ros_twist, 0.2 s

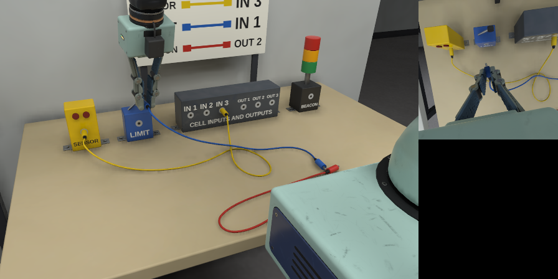R 597 189 953, 24 4 -97, 17 -99 0, 13. Base. Camera -132 315 1250, 82 -31 -48, -36 -93 0

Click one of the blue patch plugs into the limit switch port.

twist: {linear: {x: 0.085, y: 0.058, z: -0.203}, angular: {x: 0.00, y: -0.02, z: -0.49}}
gripper: {position: 0.000}
cmd_vel: {linear: {x: 0.000, y: 0.000}, angular: {z: 0.00}}
